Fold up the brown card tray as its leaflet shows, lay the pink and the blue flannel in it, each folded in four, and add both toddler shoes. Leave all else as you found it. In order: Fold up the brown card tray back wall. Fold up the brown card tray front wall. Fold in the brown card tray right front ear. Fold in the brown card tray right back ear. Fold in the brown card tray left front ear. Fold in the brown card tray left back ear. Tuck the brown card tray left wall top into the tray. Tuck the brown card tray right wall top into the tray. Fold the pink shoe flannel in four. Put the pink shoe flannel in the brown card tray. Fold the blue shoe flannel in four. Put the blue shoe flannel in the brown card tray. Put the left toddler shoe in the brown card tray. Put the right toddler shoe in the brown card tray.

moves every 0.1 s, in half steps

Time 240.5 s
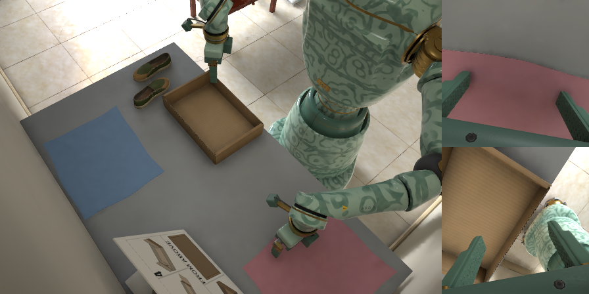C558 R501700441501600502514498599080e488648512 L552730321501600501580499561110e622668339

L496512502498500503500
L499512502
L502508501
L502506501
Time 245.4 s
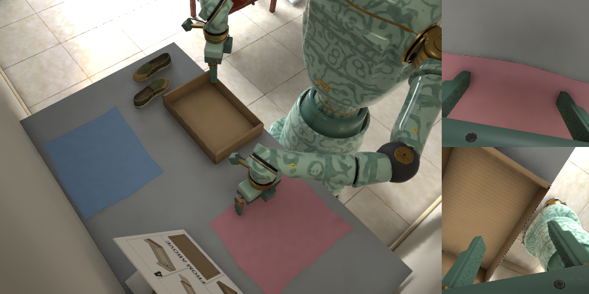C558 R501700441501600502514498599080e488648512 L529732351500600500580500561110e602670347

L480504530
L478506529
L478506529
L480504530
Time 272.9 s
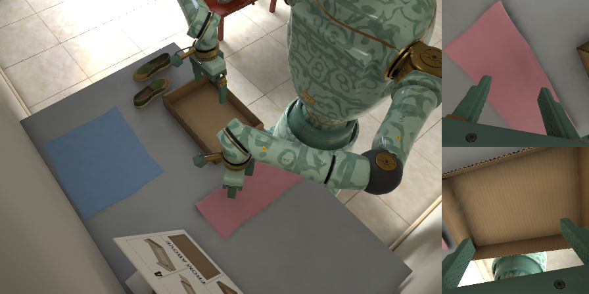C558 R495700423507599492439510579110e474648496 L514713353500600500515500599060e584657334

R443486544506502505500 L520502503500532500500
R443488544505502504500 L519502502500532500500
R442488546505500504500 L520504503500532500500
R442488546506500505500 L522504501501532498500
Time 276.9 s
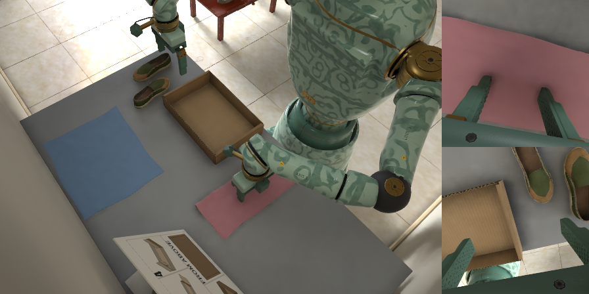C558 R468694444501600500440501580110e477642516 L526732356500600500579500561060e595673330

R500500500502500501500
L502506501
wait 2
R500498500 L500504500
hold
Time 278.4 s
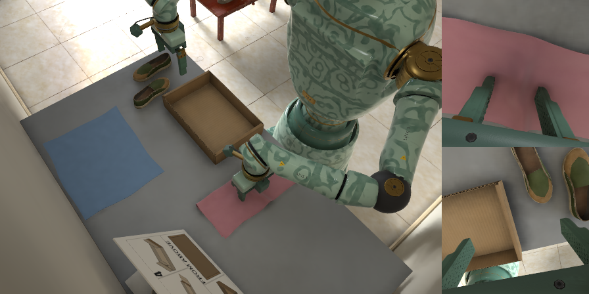C558 R468694444501600501440500580110e477642515 L526732356500600500579500561050e595673330

hold
L502506501500500500497
hold
L503506500500500500497
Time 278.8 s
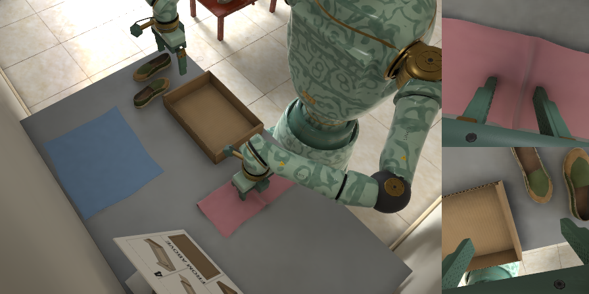C558 R468694444501600501440500580110e477642515 L526732356500600500579500561045e595673330

hold
L500506500500500500497
hold
L501504498500500500497
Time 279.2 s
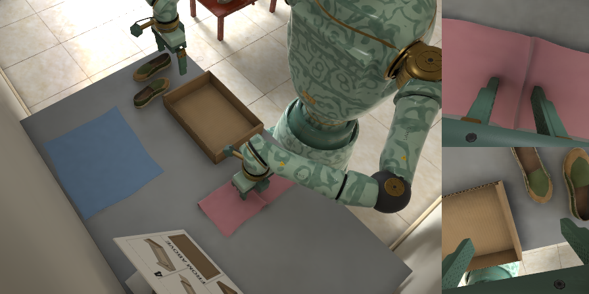C558 R468694444501600501440500580110e477642515 L526732356500600500579500561040e595674330

hold
L502506501500500500497
hold
L502506501498500499497
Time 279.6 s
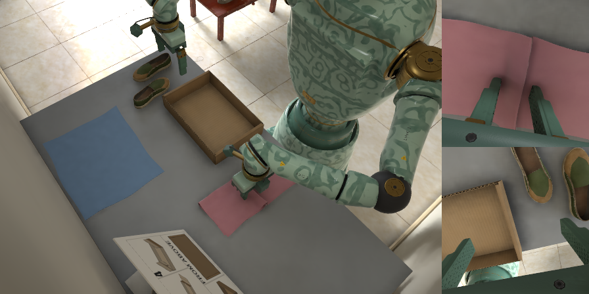C558 R468694444501600501440500580110e477642515 L526732356500600500579500561035e595674330

hold
L501506498500500500497
hold
L501506498500500500497
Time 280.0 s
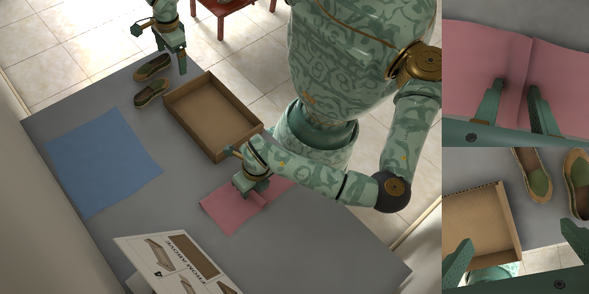C558 R468694444501600501440500580110e477642515 L526732356500600500579500561029e595673330

hold
L502506501500500500497
hold
L502506501500500500497
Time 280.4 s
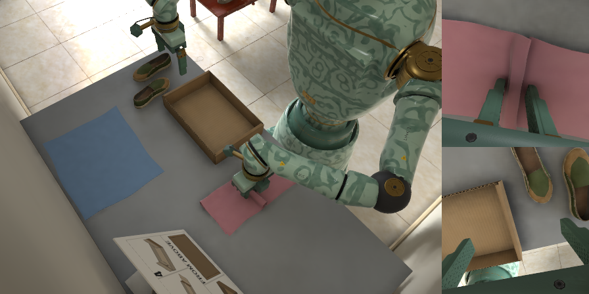C558 R468694444501600501440500580110e477642515 L526732356500600500579500561025e595673330

hold
L501506498500500500497
hold
L501506498500500500497
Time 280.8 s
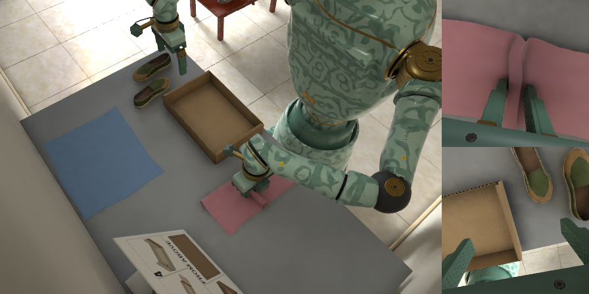C558 R468694444501600501440500580110e477642515 L526732356500600500579500561021e595674330

hold
L500506500498500499497
hold
L500506500500500500497
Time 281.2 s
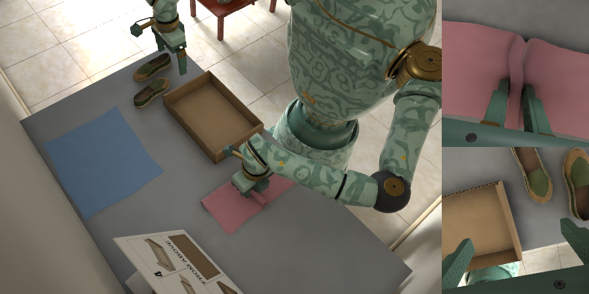C558 R468694444501600501440500580110e477642515 L526732356500600500579500561017e595673330

hold
L503506500500500500497
hold
L501506498500500500497
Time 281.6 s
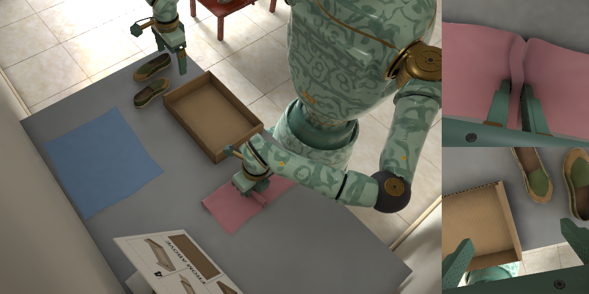C558 R468694444501600501440500580110e477642515 L526732356500600500579500561014e595673330

hold
L501506498500500500497
hold
L500504500500500500497
L500506500
L501506498498500499497
hold
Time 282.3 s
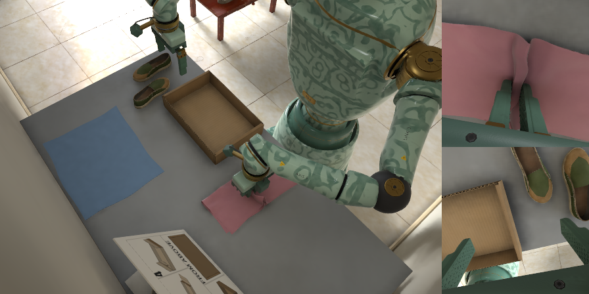C558 R468694444501600501440500580110e477642515 L526732356500600500579500561012e595673330

L501506498500500500500
hold
hold
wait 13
L501504498500500500494
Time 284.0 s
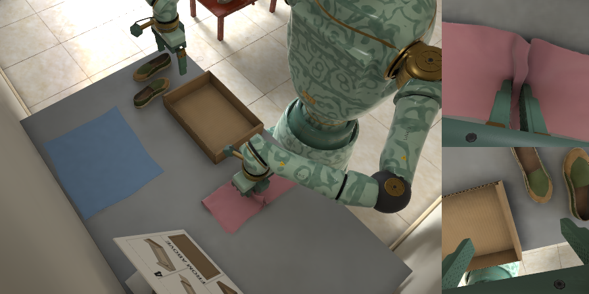C558 R468694444501600501440500580110e477642515 L526732356500600500579500561012e595674330

L501504498500500500494
hold
L502504501
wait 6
L502498501
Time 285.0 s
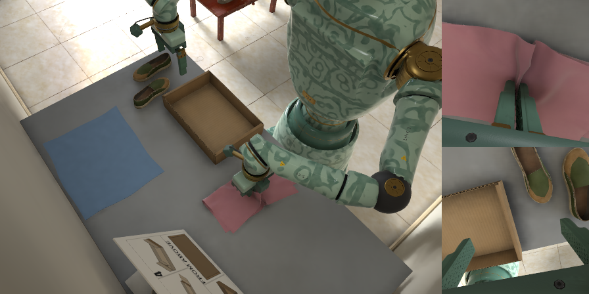C558 R468694444501600501440500580110e477642515 L526732356500600500579500561004e595673330

L502492501
L501482498498500499500
L501474498
L502472501
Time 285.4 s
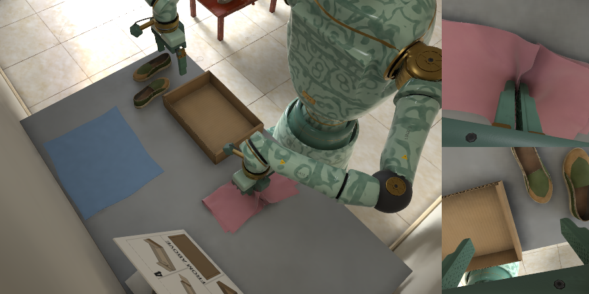C558 R467694444501600501440500580110e477642515 L526729356501600500579500561004e595671330

L500470503
L500472503
L500472500
L500472500
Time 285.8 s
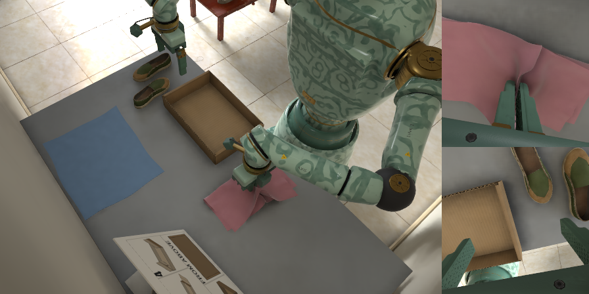C558 R467694444501600501440500580110e477642515 L526723356500600499579500561004e594668329

L500472500
L502472501
L502472501
L500472500
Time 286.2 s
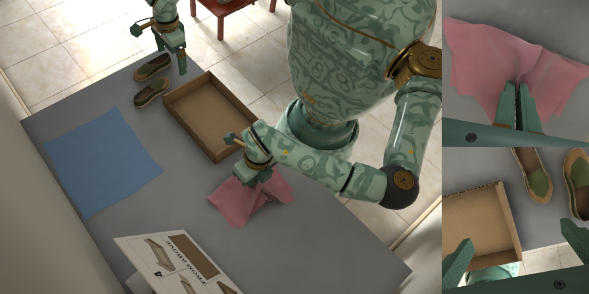C558 R467694444501600501440500580110e477642515 L526717356500600499579500561004e594664329

L502472501
L502478501
L502484501
hold
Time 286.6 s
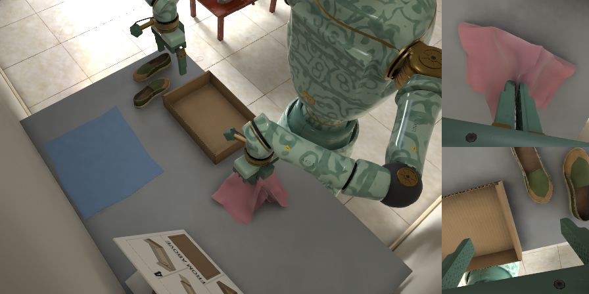C558 R467694444501600501440500580110e477642515 L526712356501600499579500561004e594661329

L500496500
hold
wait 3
L502490501
L502482501
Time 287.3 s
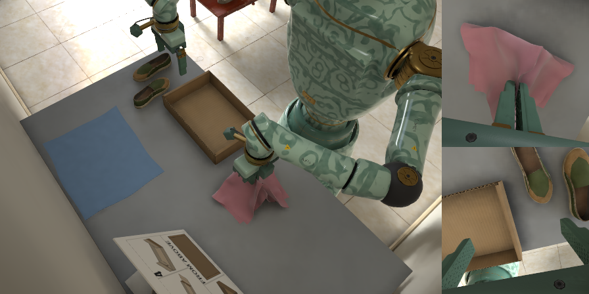C558 R467694444501600501440500580110e477642515 L526711356501600499579500561004e594660329

L500470500
L500464500
L500460503
L500460503
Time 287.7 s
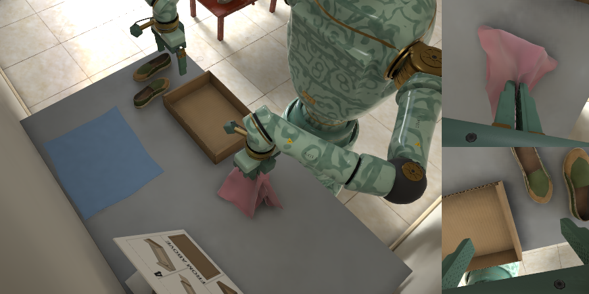C558 R467694444501600501440500580110e477642515 L526704356501600499579500561004e593655328

L500460500
L500460500
L500460503
L500462507
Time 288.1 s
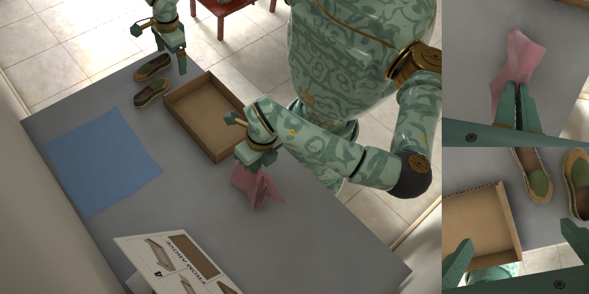C558 R467694444501600501440500580110e477642515 L526696356501600499579500561004e593649329

L496464512
L492464517502502501500
L493464520
L493464520500500500500
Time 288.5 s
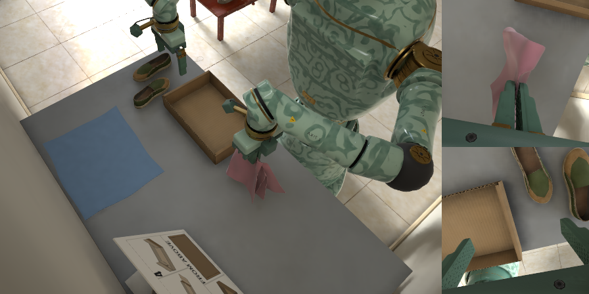C558 R467694444501600501440500580110e477642515 L525688359500600500579500561004e591644330

L492466517
L491468518
L495472516
L496480512
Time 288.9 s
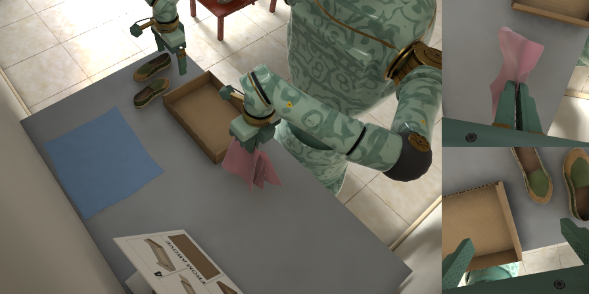C558 R467694444501600501440500580110e477642515 L523682363501600499579500561004e588639333

L498488506
hold
hold
hold
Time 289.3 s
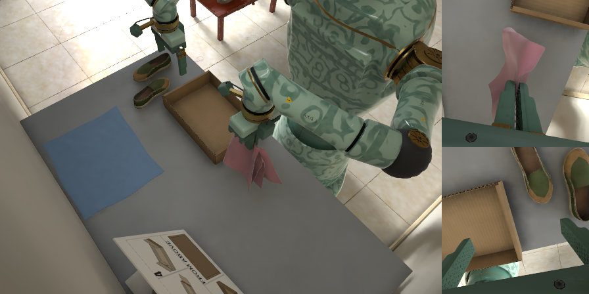C558 R467694444501600501440500580110e477642515 L522681364501600500579500561004e588638333

hold
hold
hold
hold
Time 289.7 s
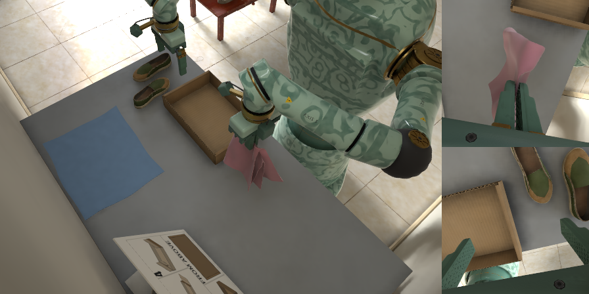C558 R467694444501600501440500580110e477642515 L522681364501600500579500561004e588638333

hold
hold
hold
hold
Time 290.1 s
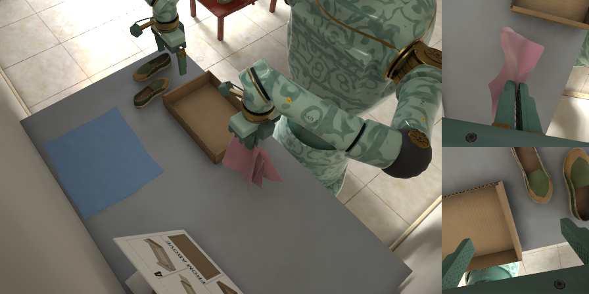C558 R467694444501600501440500580110e477642515 L522681364501600500579500561004e588638333

hold
hold
hold
hold
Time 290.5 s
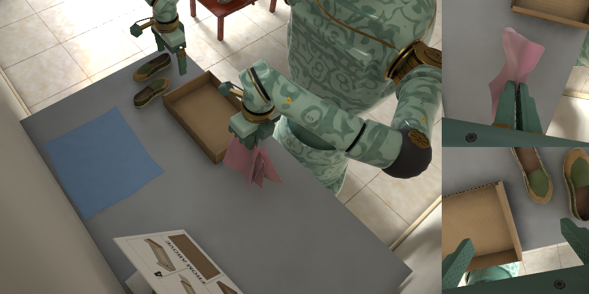C558 R467694444501600501440500580110e477642515 L522681364501600500579500561004e588638333

hold
hold
L503500500
L506500499 B501499500
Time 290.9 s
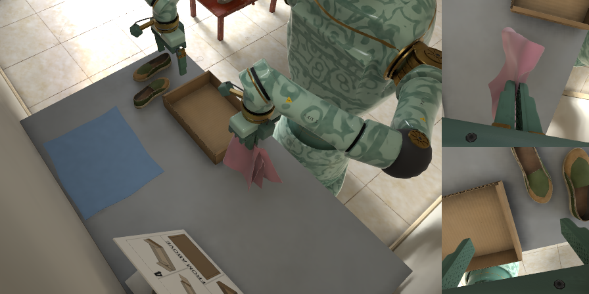C558 R467694444501600501440500580110e477642515 L523681363501600500579500561004e588638333

L508498499 B502497500
L511498499 B504495500
L517498498 B505494500
L521500496 B506492500
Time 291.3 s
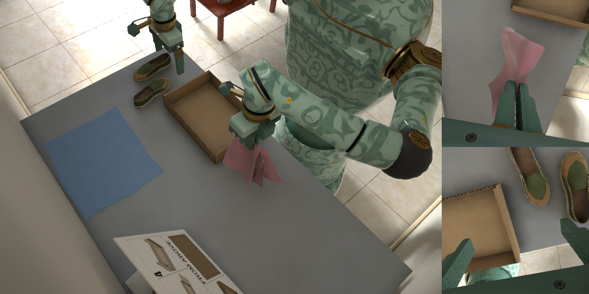C558 R465694445501600501440500580110e475642516 L523681363500600499579500561004e588638333

L525500494 B507491500
L525498494 B508490500
L526498492 B508489500
L530498493 B509487500
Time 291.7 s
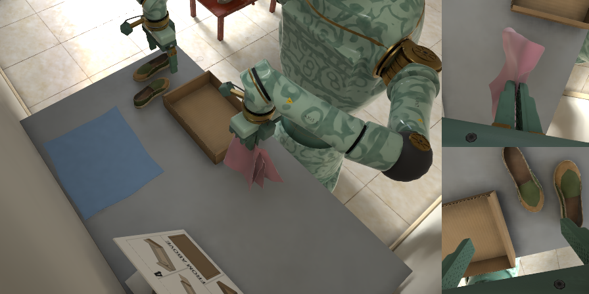C558 R460694446501600501440500580110e470642517 L523681363500600500579500561004e588638332

L532498494 B509487500
L532498494 B510487500
L532500492 B510487500
L532500492 B510487500
